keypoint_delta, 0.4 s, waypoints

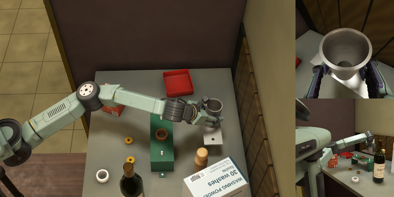R 207 1294 878, 65 66 37, 49 0 -87, 62. Base. Camera 1442, -3 80 60, 100 4 0

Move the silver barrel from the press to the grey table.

R552568494507498491497498506 B500499500
